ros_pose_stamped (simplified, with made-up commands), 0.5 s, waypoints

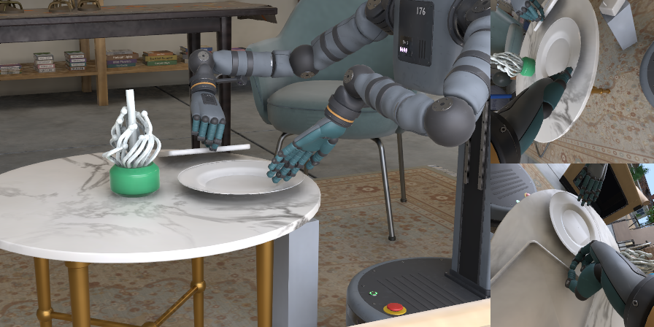R 441 -341 508, 18 0 -98, 1 100 1, 0, tips 18 37 106, 19 52 108, 6 46 62, -10 43 55, -22 42 50. L 339 28 513, 16 30 -94, -43 88 20, 26, tips 55 -104 74, 26 -140 101, 4 -150 106, -17 -145 97, -40 -122 85. Camera 1024 1415 961, -35 -90 -25, -93 36 -1
right_pose: {position: {x: 0.4411, y: -0.3414, z: 0.5077}, orientation: {x: 0.004, y: 0.996, z: 0.002, w: 0.088}}
right_gripper: {position: 0.0000}
right_thumb: {thumb_x: 0.0180, thumb_y: 0.0367, thumb_z: 0.1061}
right_index: {index_x: 0.0192, index_y: 0.0516, index_z: 0.1083}
right_middle: {middle_x: 0.0064, middle_y: 0.0456, middle_z: 0.0620}
right_ring: {ring_x: -0.0098, ring_y: 0.0428, ring_z: 0.0553}
right_little: {little_x: -0.0221, little_y: 0.0421, little_z: 0.0503}
left_pose: {position: {x: 0.3393, y: 0.0282, z: 0.5127}, orientation: {x: -0.211, y: 0.962, z: 0.130, w: 0.114}}
left_gripper: {position: 0.0260}
left_thumb: {thumb_x: 0.0555, thumb_y: -0.1040, thumb_z: 0.0743}
left_index: {index_x: 0.0262, index_y: -0.1402, index_z: 0.1011}
left_middle: {middle_x: 0.0044, middle_y: -0.1499, middle_z: 0.1064}
left_ring: {ring_x: -0.0173, ring_y: -0.1453, ring_z: 0.0972}
left_little: {little_x: -0.0398, little_y: -0.1225, little_z: 0.0850}

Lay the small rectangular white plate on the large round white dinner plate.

right_pose: {position: {x: 0.4390, y: -0.3191, z: 0.5077}, orientation: {x: 0.006, y: 0.996, z: 0.002, w: 0.086}}
right_thumb: {thumb_x: 0.0198, thumb_y: 0.0538, thumb_z: 0.0949}
right_index: {index_x: 0.0231, index_y: 0.0350, index_z: 0.0947}
right_middle: {middle_x: 0.0064, middle_y: 0.0456, middle_z: 0.0621}
right_ring: {ring_x: -0.0102, ring_y: 0.0426, ring_z: 0.0555}
right_little: {little_x: -0.0212, little_y: 0.0408, little_z: 0.0516}
left_pose: {position: {x: 0.3392, y: 0.0273, z: 0.5117}, orientation: {x: -0.217, y: 0.961, z: 0.131, w: 0.112}}
left_gripper: {position: 0.0266}
left_thumb: {thumb_x: 0.0551, thumb_y: -0.1038, thumb_z: 0.0743}
left_index: {index_x: 0.0262, index_y: -0.1428, index_z: 0.0978}
left_middle: {middle_x: 0.0044, middle_y: -0.1536, middle_z: 0.1018}
left_ring: {ring_x: -0.0174, ring_y: -0.1453, ring_z: 0.0971}
left_little: {little_x: -0.0396, little_y: -0.1232, little_z: 0.0849}
